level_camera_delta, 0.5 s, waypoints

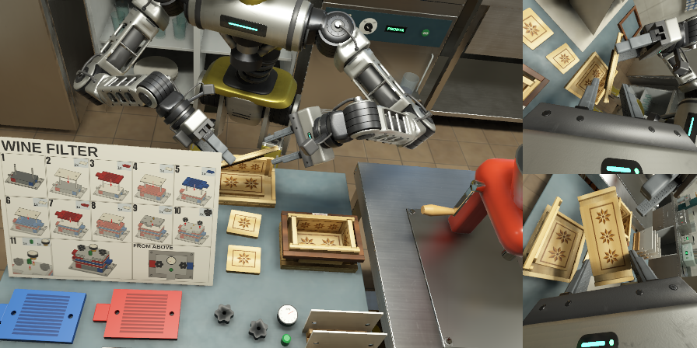R 0 720 652, 74 55 -38, 30 -78 -56, 65. L 106 664 643, -67 70 23, -37 -59 72, 38. Base. Camera 883, 9 76 65, 99 -12 0

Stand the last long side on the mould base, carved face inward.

R510491501494497498490 L486500504500500500500 B500500500
